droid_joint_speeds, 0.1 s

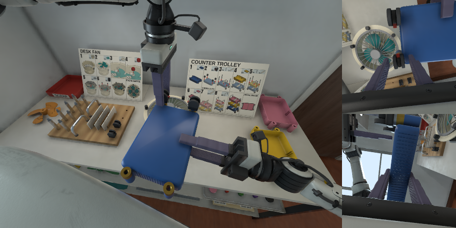R joints 54 49 -85 118 -13 27 -20, 321 69 277, -9 100 1, 0 1 -100, 44. L joints 124 40 -109 104 -65 88 156, 433 181 326, 0 1 -100, -99 -12 0, 52. Torso joints 371. Base. Head 23 48. Camera 143 31 599, 62 26 -74, 39 -92 0

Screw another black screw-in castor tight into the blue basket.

[0.00, 0.00, 0.00, 0.00, 0.00, 0.00, 0.00, 0.73, 0.00, 0.00, 0.00, 0.00, 0.00, 0.00, 0.00, 0.88, 0.000, 0.000, 0.000, 0.00, 0.00, 0.00]
